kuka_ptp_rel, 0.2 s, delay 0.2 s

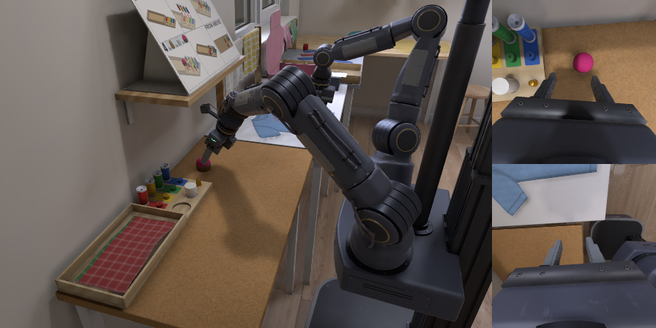R joints -31 -6 -38 115 -25 64 87, 344 -324 892, 9 0 -100, -99 -9 -9, 46. L joints -21 49 13 78 -55 46 -125, 615 -24 835, 50 -5 -87, -9 -100 0, 68. Torso joints 363. Base. Camera 104 907 1405, 33 -80 -50, -93 -37 -1

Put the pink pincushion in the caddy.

L: PTP_REL {A1 -0.29, A2 1.46, A3 0.17, A4 -2.25, A5 0.24, A6 0.69, A7 -0.64}
